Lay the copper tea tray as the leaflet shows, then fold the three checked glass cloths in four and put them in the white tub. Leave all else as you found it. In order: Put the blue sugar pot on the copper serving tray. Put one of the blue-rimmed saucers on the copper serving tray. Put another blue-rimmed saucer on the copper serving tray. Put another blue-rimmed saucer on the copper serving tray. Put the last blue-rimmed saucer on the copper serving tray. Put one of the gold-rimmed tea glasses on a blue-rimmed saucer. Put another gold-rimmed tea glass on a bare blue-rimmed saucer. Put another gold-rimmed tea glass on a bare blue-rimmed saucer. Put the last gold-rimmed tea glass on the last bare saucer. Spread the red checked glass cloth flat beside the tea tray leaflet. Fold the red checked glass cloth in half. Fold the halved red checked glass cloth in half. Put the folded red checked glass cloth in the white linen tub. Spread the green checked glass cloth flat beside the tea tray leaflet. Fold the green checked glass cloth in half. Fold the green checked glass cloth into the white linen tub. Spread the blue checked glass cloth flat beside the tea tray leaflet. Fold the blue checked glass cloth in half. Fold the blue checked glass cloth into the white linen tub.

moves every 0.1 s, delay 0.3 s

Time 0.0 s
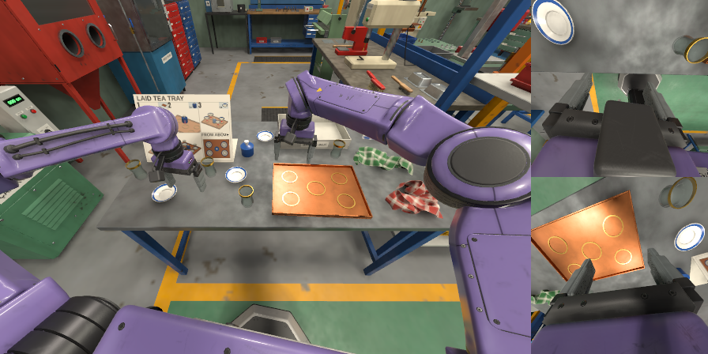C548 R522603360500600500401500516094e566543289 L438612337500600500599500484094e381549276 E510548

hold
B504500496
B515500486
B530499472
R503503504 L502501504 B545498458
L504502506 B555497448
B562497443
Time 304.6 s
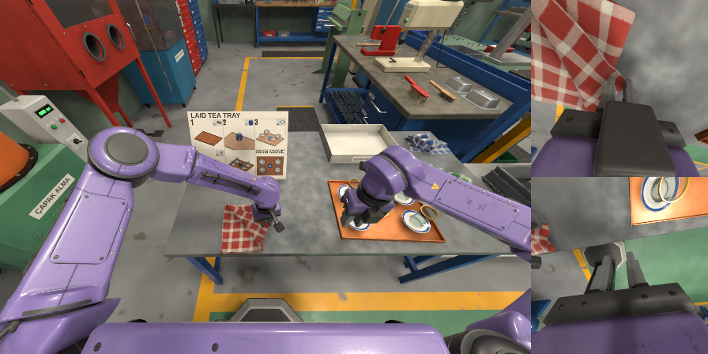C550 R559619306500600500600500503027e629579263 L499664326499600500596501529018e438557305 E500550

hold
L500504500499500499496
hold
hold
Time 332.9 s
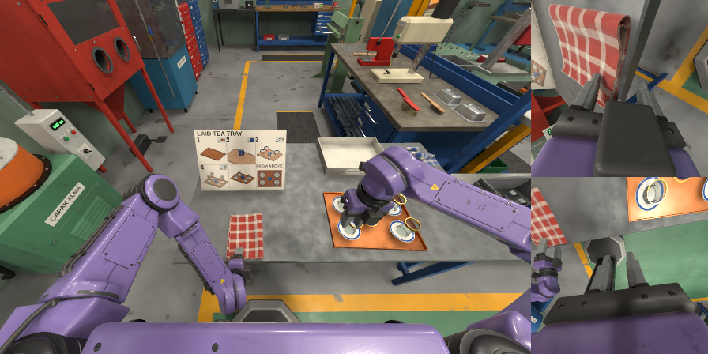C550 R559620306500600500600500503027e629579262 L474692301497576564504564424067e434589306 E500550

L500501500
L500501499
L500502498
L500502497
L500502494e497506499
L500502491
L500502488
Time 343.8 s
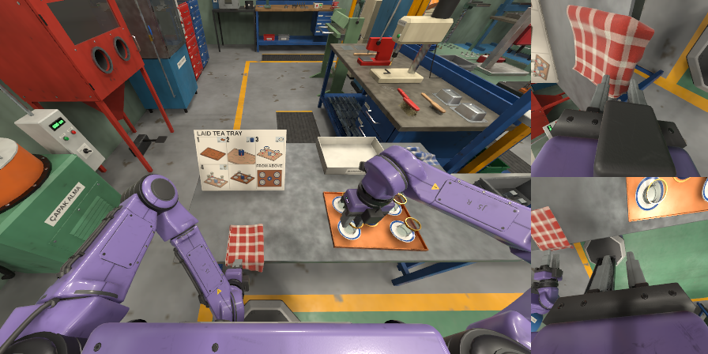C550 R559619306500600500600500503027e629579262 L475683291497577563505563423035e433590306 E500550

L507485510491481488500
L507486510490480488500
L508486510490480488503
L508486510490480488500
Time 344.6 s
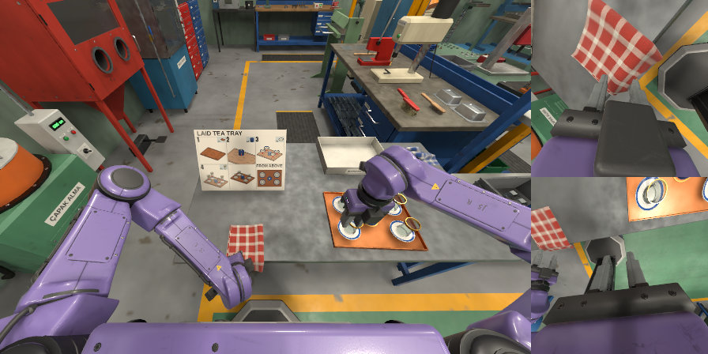C550 R559619306500600500600500503027e629579262 L478674295495588548544545422041e421582305 E500550

L509489511490479489500
L510493511491478491500
L511496511491478493504
L511499511490477494500e501503500
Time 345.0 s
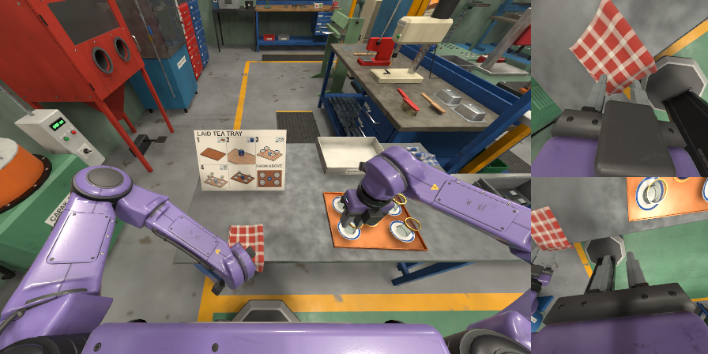C550 R559620306500600500600500503027e629579262 L481670298498593537565530430044e413580303 E500550

L511500511490477495500e502503501
L511501511490477495500e504505501
L511501511490477496504e505503502
L511501511490477496500e506503502
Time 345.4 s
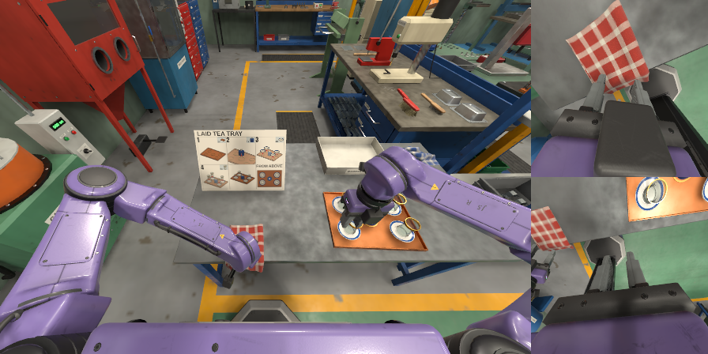C550 R559620306500600500600500503027e629579262 L484669302498596528581518445048e412579303 E500550

L512501511490477496500e505503502
L512501511490477496500e506503502
L512501511490477496500e504506501
L512500510491478496500
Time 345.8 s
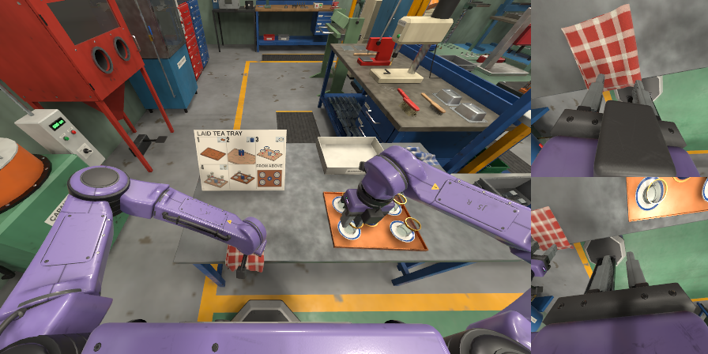C550 R559619306500600500600500503027e629579262 L487669305496599517593509464052e413580303 E500550

L511501510491479496503
L509501508493483496500
L507501506495487497500
L504500504497492498500
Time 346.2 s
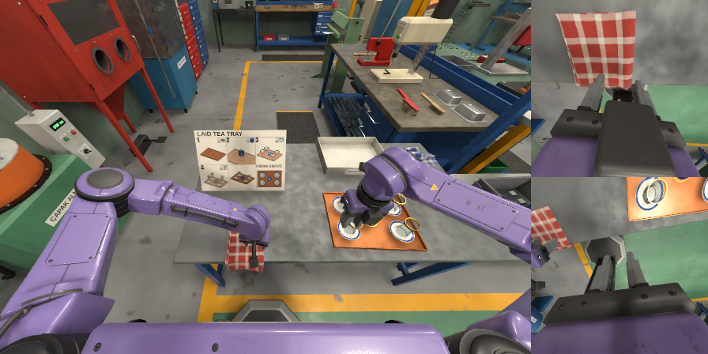C550 R559620306500600500600500503027e629579262 L491670308498600506599503487052e415582303 E500550

L502499502
hold
hold
hold
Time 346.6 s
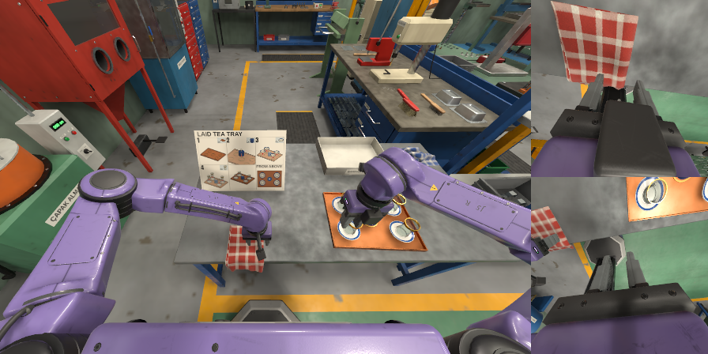C550 R559620306500600500600500503027e629579262 L493671310500600500600500500055e416582304 E500550

L500500500
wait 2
L500503500
L500508500
L501515500
L501522500e504515500
L501528501e506518500
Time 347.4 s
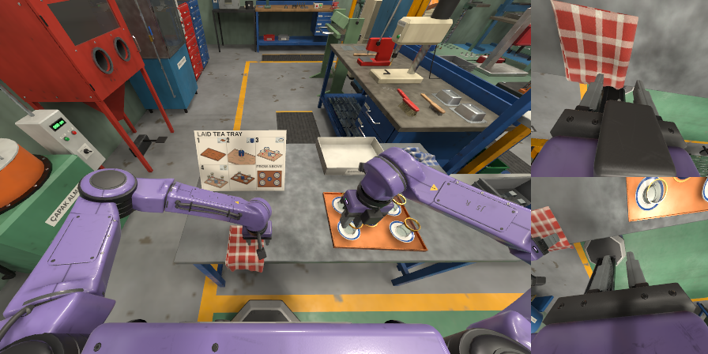C550 R559620306500600500600500503027e629579262 L493671310500600500600500501055e416582304 E500550

L501531500e506522499
L501531501
L502530500
L501525501
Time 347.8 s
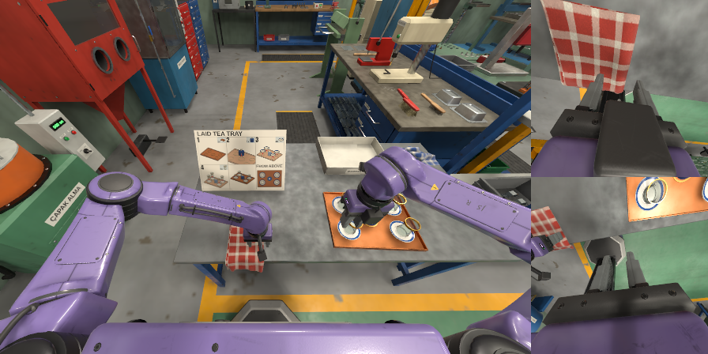C550 R559620306500600500600500503027e629579262 L493677310500600500600500501055e417585304 E500550

L501519501
hold
L500506500
hold
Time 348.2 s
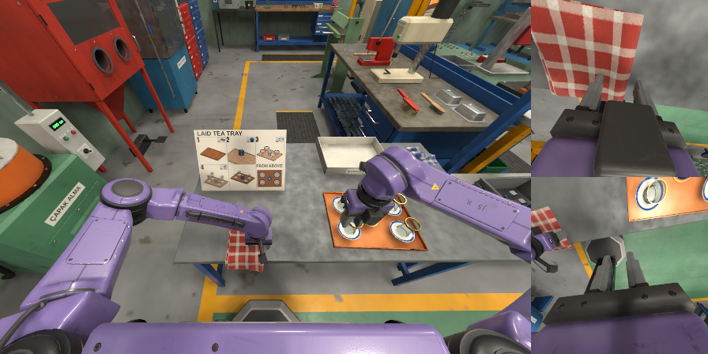C550 R559619306500600500600500503027e629579262 L493684311500600500600500501055e419591304 E500550

hold
hold
L500501500500500500491
hold
hold
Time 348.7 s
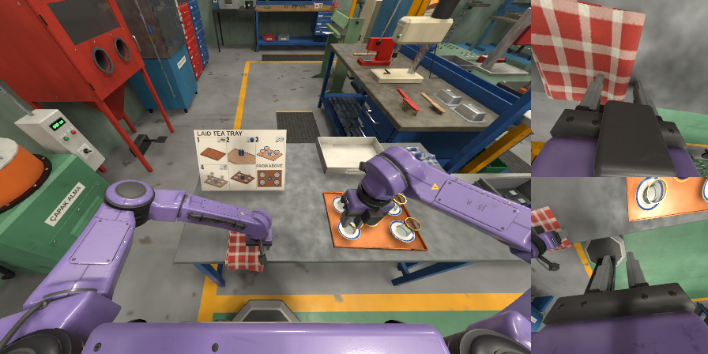C550 R559620306500600500600500503027e629579263 L494687311500600500600500501055e420592304 E500550

hold
L500501500500500500493
hold
hold
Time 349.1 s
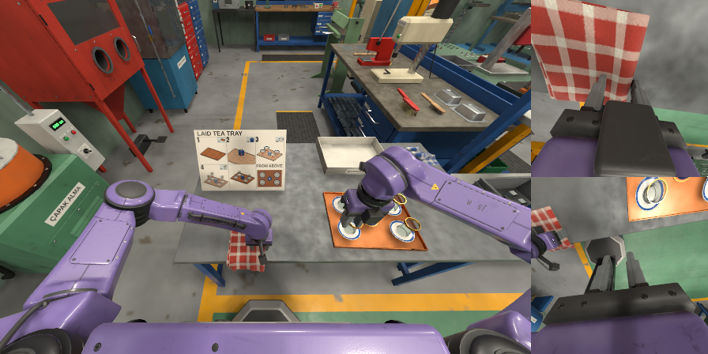C550 R559620306500600500600500503027e629579263 L494687311500600500600500501046e420592304 E500550

L500500500500500500497
hold
hold
L500501500500500499494
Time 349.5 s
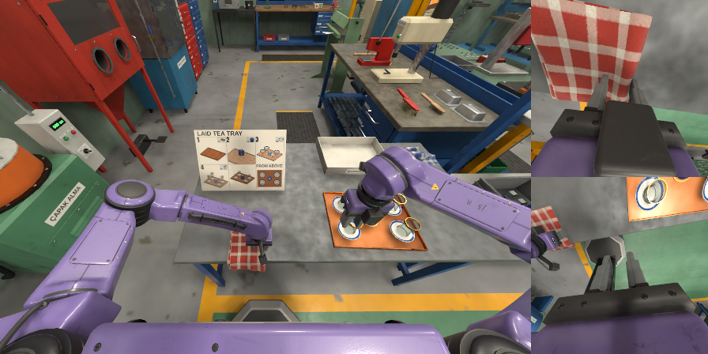C550 R559620306500600500600500503027e629579263 L494687311500600500600500501037e420592304 E500550

hold
hold
hold
hold
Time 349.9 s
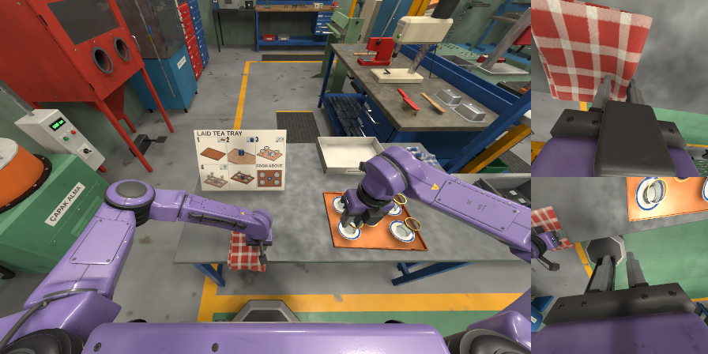C550 R559620306500600500600500503027e629579262 L494687311500600500600500501031e420592304 E500550

L500501500500500500492
hold
hold
hold
L500501500500500500492
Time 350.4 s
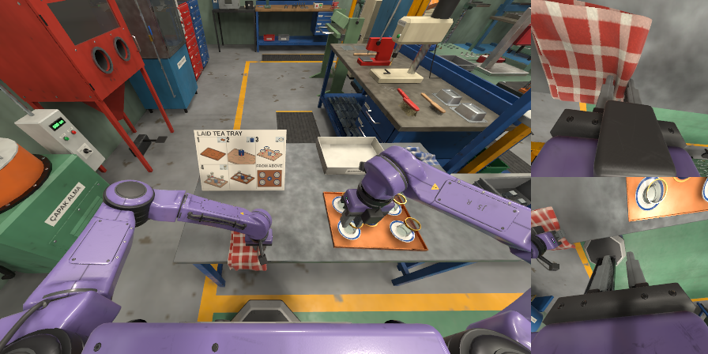C550 R559620306500600500600500503027e629579263 L494687311500600500600500501023e420592304 E500550

hold
hold
hold
L500501500500500500493
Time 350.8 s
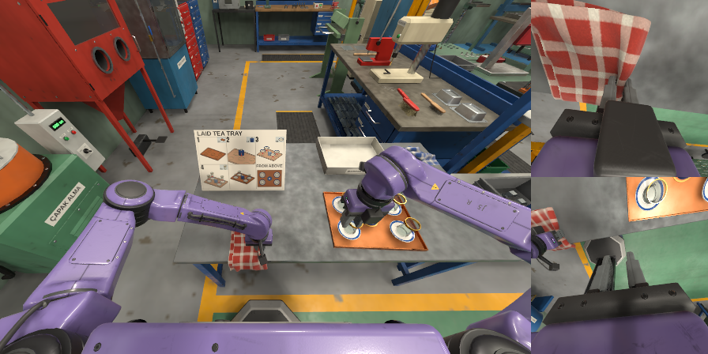C550 R559620306500600500600500503027e629579263 L494687311500600500600500501015e420592304 E500550

hold
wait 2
L500501500500500500494
hold
L500501500500500500495
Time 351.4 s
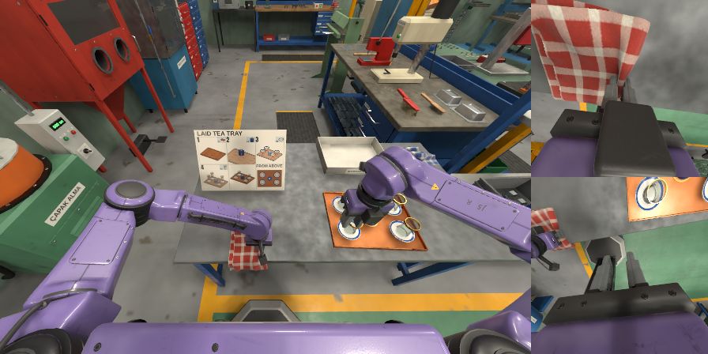C550 R559620306500600500600500503027e629579263 L494687311500600500600500501012e420592304 E500550

L500501500500500500495
L500501500500500500495
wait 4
L499497501
L498493502
L495486503e492494499
L493479504
L490471505
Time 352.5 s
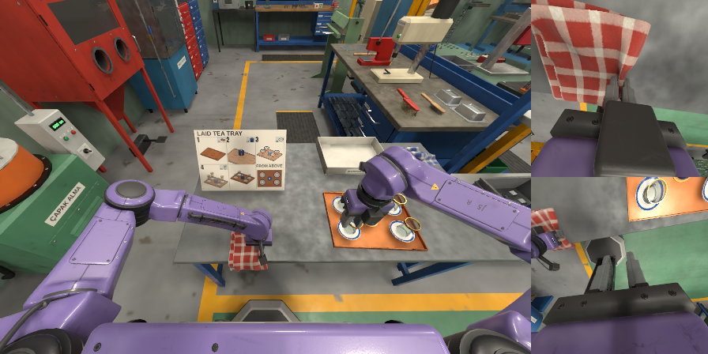C550 R559620306500600500600500503027e629579263 L494687311500600500600500501010e420592304 E500550

L487465506
L484461507e478475496
L480459507e474476493
L478458506
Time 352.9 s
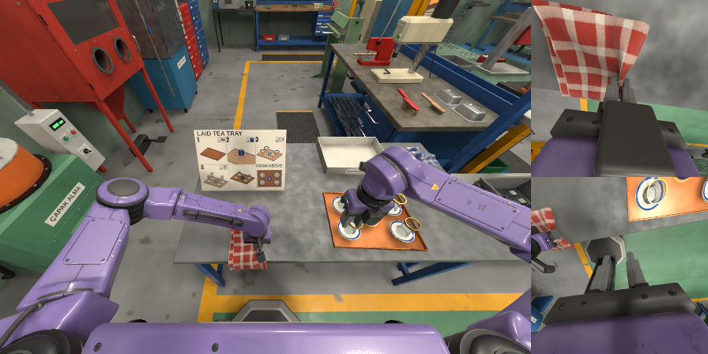C550 R559620306500600500600500503027e629579262 L492682312500600500600500501010e417589303 E500550

L477457506
L477455506
L477452506e473473486
L479449506e474473485
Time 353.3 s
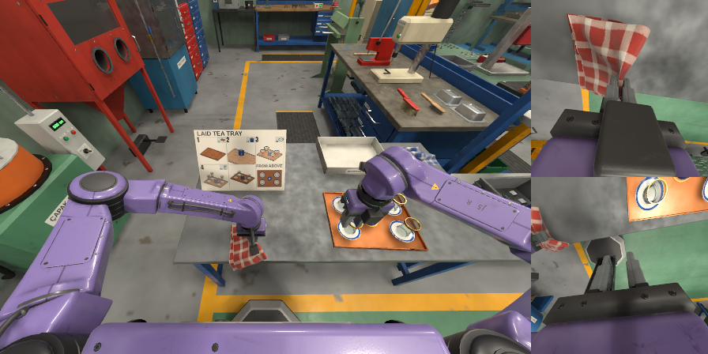C550 R559620306500600500600500503027e629579262 L486670314500600501600500501010e410582302 E500550

L480445506e477472484
L482441506e480470484
L482438506e482469483
L483436506e483470482
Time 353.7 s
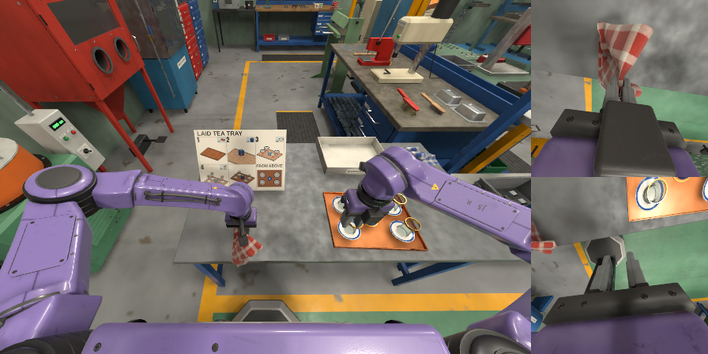C550 R559619306500600500600500503027e629579262 L480656316500600501600500501010e402573298 E500550

L483437506e485471482
L485441506e487474483
L486447505e491477485
L489458504
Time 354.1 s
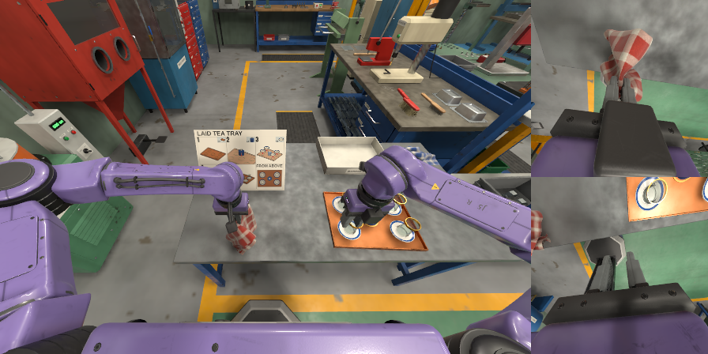C550 R559619306500600500600500503027e629579262 L475641317500600501600499501010e396564293 E500550

L492469503
hold
L498490501
hold
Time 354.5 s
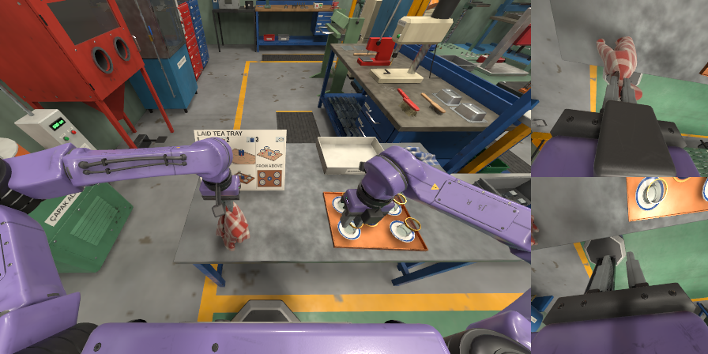C550 R559620306500600500600500503027e629579262 L470622319500600501600500501010e392557288 E500550

hold
hold
hold
hold
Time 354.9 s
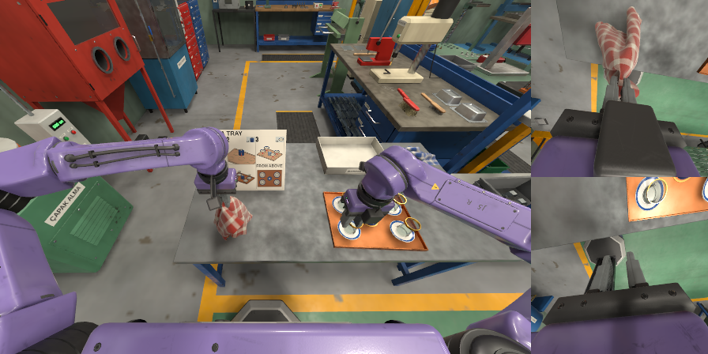C550 R559619306500600500600500503027e629579262 L469617319500600500600500501010e392555286 E500550

hold
hold
hold
hold
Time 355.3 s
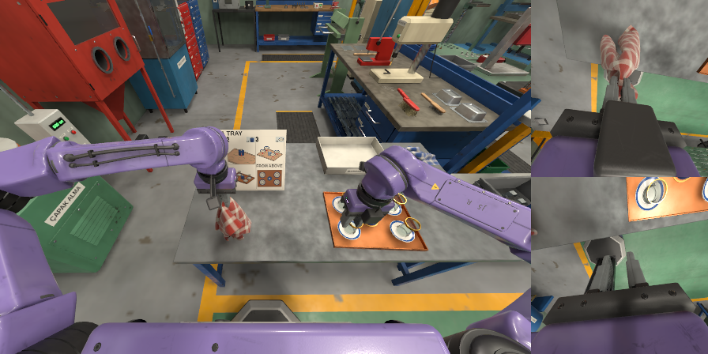C550 R559619306500600500600500503027e629579262 L469617319500600500600500501010e392555286 E500550

hold
hold
hold
hold
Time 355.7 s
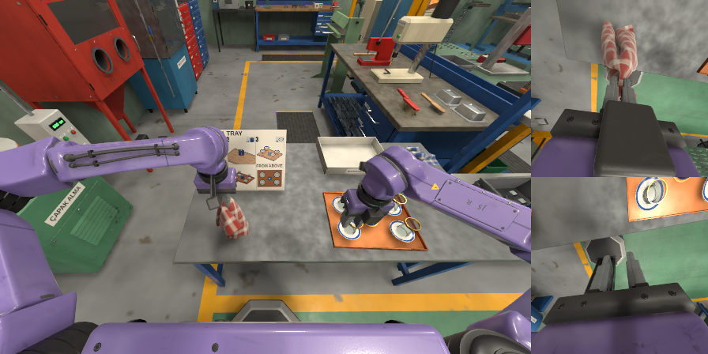C550 R559619306500600500600500503027e629579262 L469617319500600500600500501010e392555286 E500550

hold
hold
hold
hold
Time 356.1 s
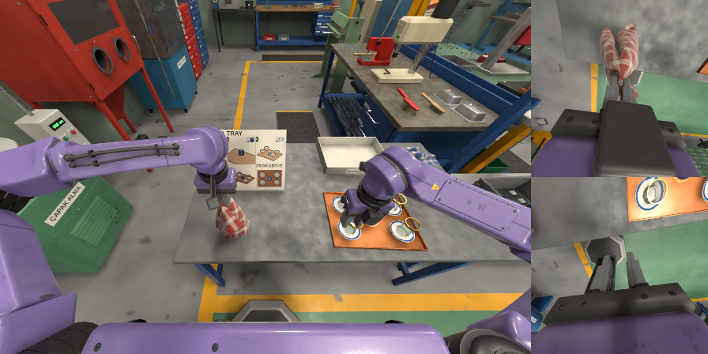C550 R559619306500600500600500503027e629579262 L469617319500600500600500501010e392555286 E500550

hold
hold
hold
hold
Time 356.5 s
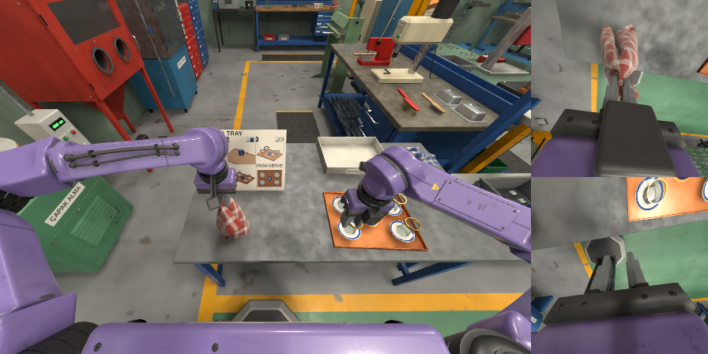C550 R559619306500600500600500503027e629579262 L469617319500600500600500501010e392555286 E500550

hold
hold
hold
hold
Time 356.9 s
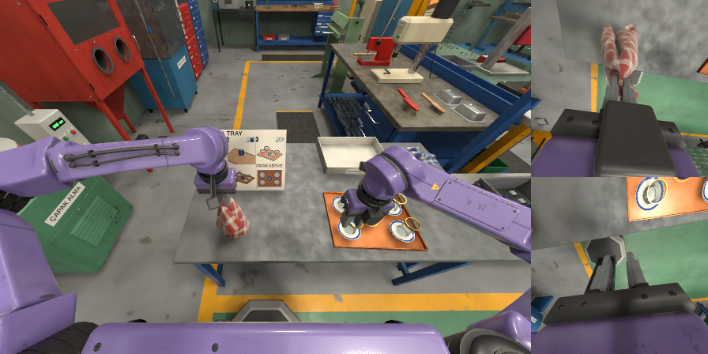C550 R559619306500600500600500503027e629579262 L469617319500600500600500501010e392555286 E500550

hold
hold
hold
hold
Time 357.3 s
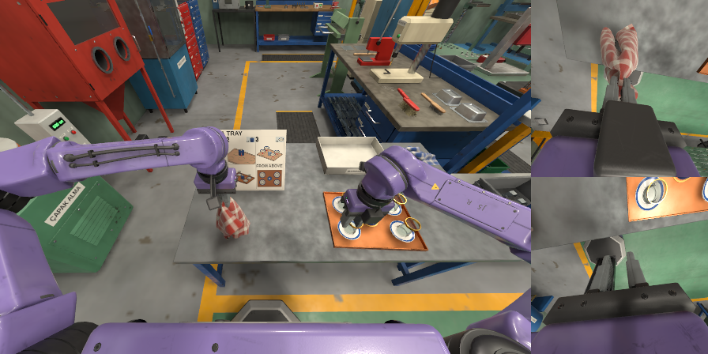C550 R559619306500600500600500503027e629579262 L469617319500600500600500501010e392555286 E500550

hold
hold
hold
hold
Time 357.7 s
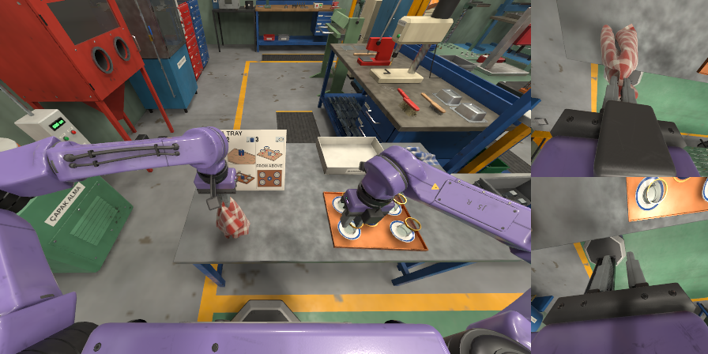C550 R559619306500600500600500503027e629579262 L469617319500600500600500501010e392555286 E500550

hold
hold
hold
hold
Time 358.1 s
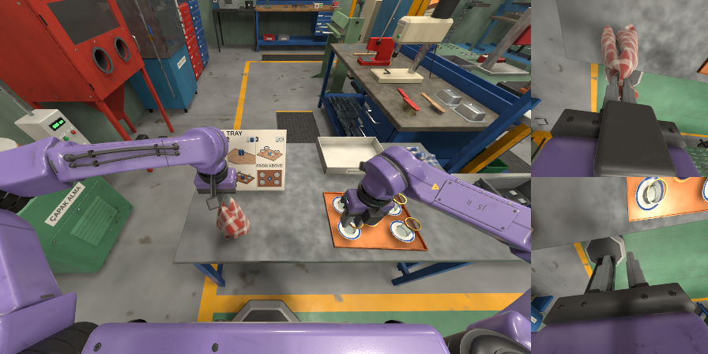C550 R559619306500600500600500503027e629579262 L469617319500600500600500501010e392555286 E500550

hold
hold
hold
hold
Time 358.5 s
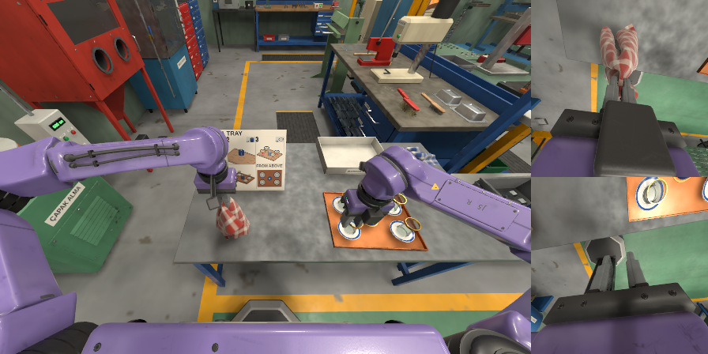C550 R559619306500600500600500503027e629579262 L469617319500600500600500501010e392555286 E500550

hold
hold
hold
hold
hold
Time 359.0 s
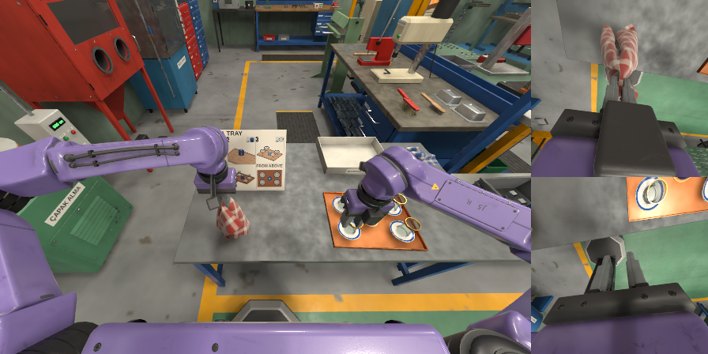C550 R559619306500600500600500503027e629579262 L469617319500600500600500501010e392555286 E500550

R496504502501499501500 L501500501
R490509505503498502500 L501500503
R481518511506496504500 L502500506
R472526517509494506500 L503500509
R462535522511491509500 L504500512
R455542526513489511500 L505500514
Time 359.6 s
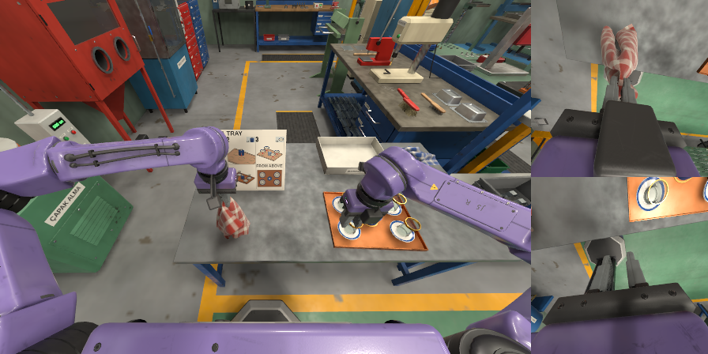C550 R558620306499600500600501504027e629579263 L469617320500600500600500501010e392555287 E500550

R450546528515488512500 L505500516
R448547529516488512500e485533518 L505500516
R449544527517488513500e485534514 L505500517e509504508
R451539524518488513500e486533509 L505500517
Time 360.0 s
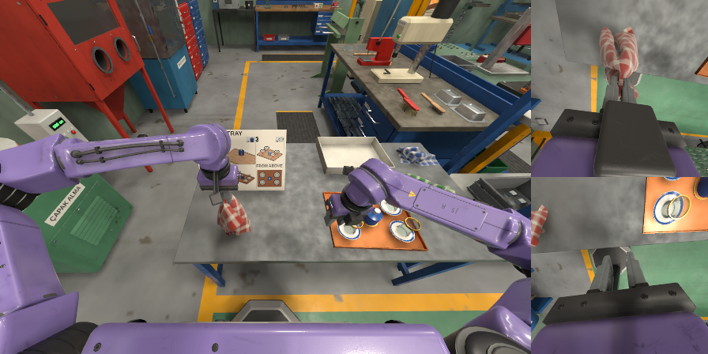C550 R549629312492599509599507512027e627584267 L470617323500600500600500501010e394555288 E500550

R455532519519488513500e490529503 L506500517
R459525515521489512500e493526498 L506500517
R463520511522489512500 L506500516
R466515508523490512500 L505500516
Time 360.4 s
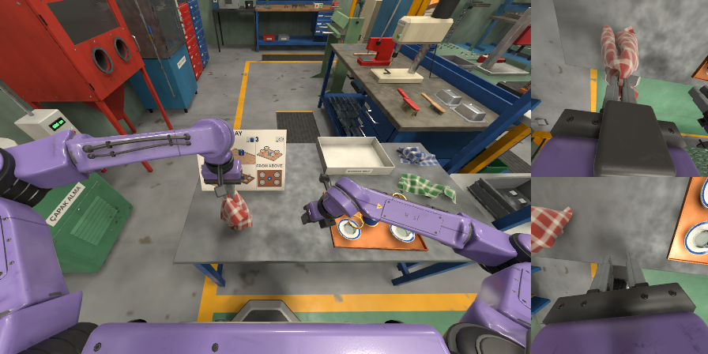C550 R534643320478595523595516525027e622593272 L471617328500600500600500501010e397555290 E500550

R467512506523490512500 L505500516
R467510505523490511503 L505500516
R467510504523490511500 L505500516
R468509504523490511500 L506499517
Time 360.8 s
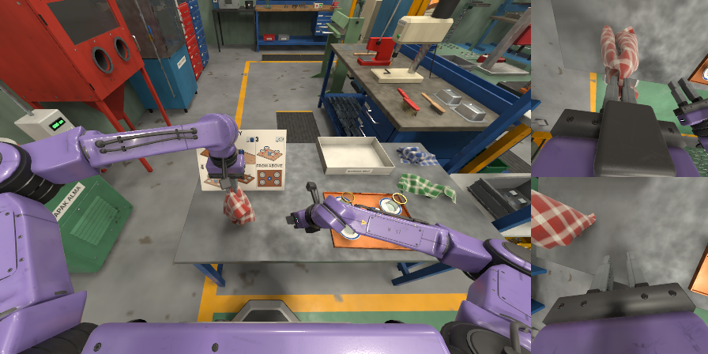C550 R522650324464585539589520540027e620600272 L473617333500600500600500501010e400556293 E500550

R469507502523490511500 L506499517
R469505501524491511500 L506499517
R470502501524492510500 L506500516e510505507
R470499500525493510500 L505500517
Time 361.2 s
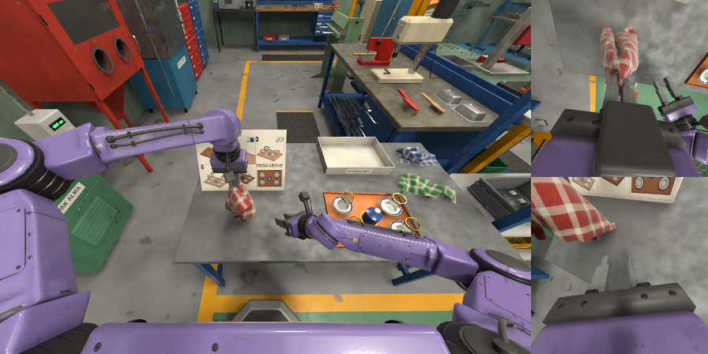C550 R512653326450569552583519553030e619607269 L475617338500600500600500501010e403556295 E500550

R471497500525494510500e483538477 L505500517
R472496499524495510500e481540472 L505500517
R474496498523496509500e479539470 L505500515
R478496498520496508500e478535471 L505500513
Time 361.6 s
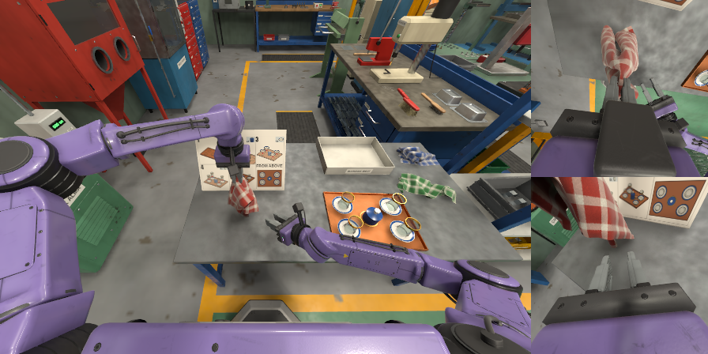C550 R503654326439549562576514564030e616615266 L476617343500600500600500501010e406556297 E500550

R482497498516497506500e481528475 L504500510
R487498498512498504500e485521479 L503500508
Re490513486
hold
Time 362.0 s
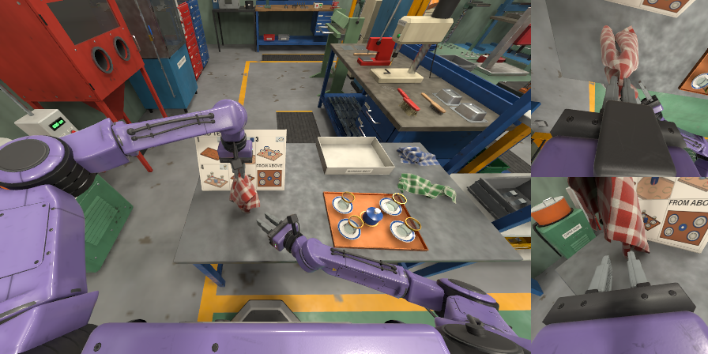C550 R495653326432527568571505570030e610626258 L478617347500600500600500501010e409557299 E500550

R499500500502500501500 L500499501
hold
hold
hold
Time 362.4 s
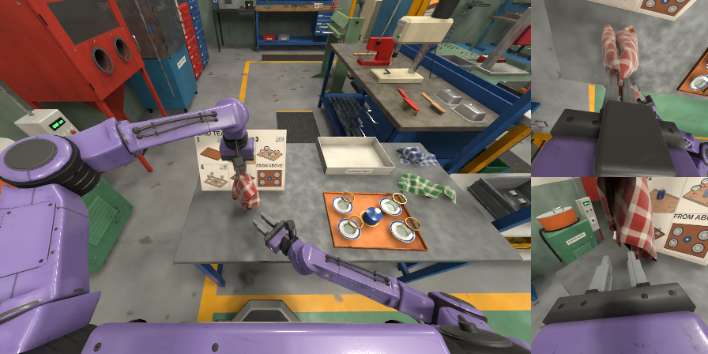C550 R492652326430518569570500571030e606632253 L479617349500600500600500501010e411558299 E500550

hold
hold
hold
hold
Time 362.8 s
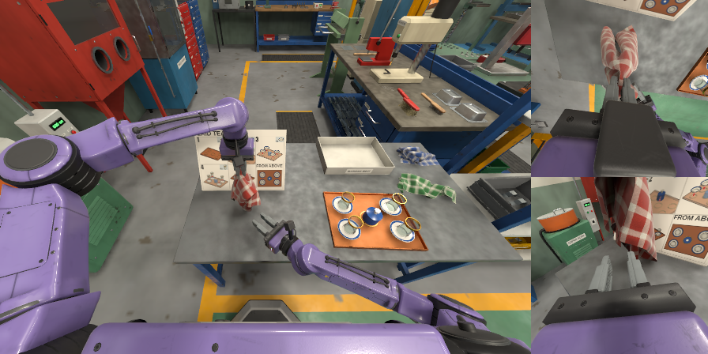C550 R492653326430517569570500571030e606632252 L479617350500600500600500501010e411558299 E500550

hold
hold
hold
hold
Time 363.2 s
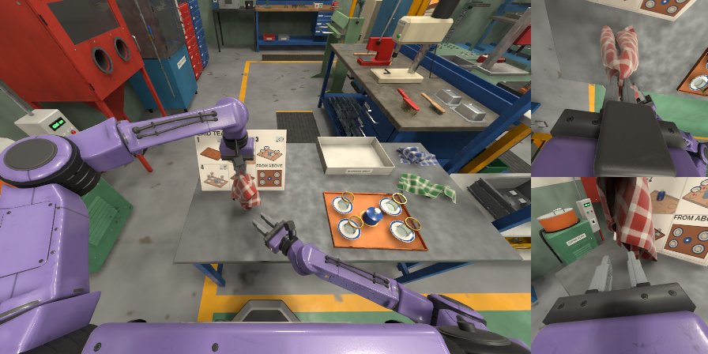C550 R492653326430517569570500571030e606632252 L478617350500600500600500501010e411558299 E500550

hold
R498501501501500501500
R496503503503500503500
R491506506505500505500
R487508509507500508500
R484509511508500508500
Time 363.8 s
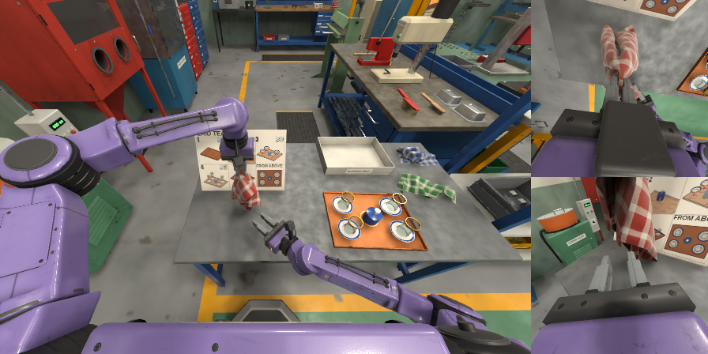C550 R492653326430516569570500571030e606632252 L478617350500600500600500501010e411558299 E500550

R482510512508500508500
R484512513
R485513515503501503500
R485511517e454510491
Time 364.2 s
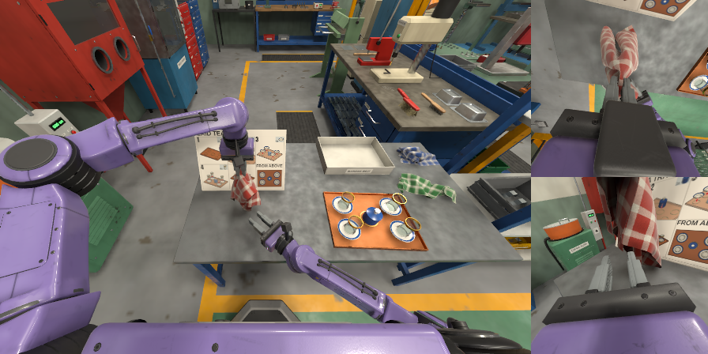C550 R488654328428506569570500572030e597640244 L478617350500600500600500501010e411558299 E500550

R482505520e471506511
R480502522e483504524
R479500522e486503528
R479500521e486502527
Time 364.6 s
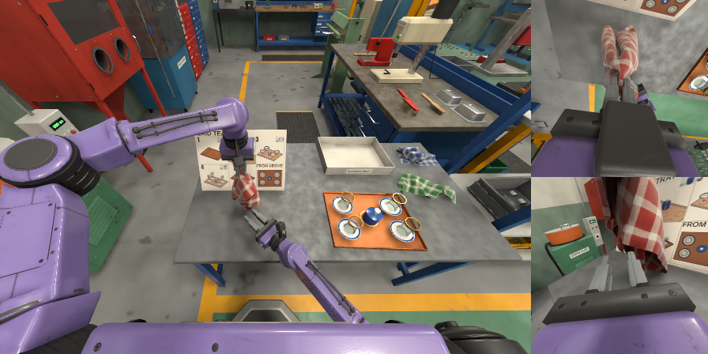C550 R483657333428500570570500572030e575648229 L479617350500600500600500501010e411558300 E500550

R479499519e486501525
R483500516e487500520
R487500513e490500515
R492501508e493500510
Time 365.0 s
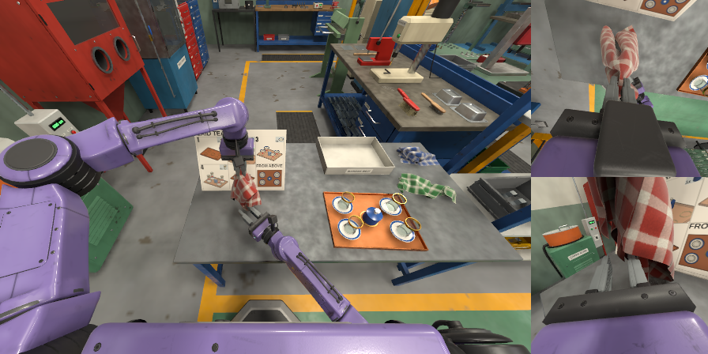C550 R476657339429500570570500571030e570649236 L478617350500600500600500501010e411558299 E500550

Re497500506
hold
hold
R500500500
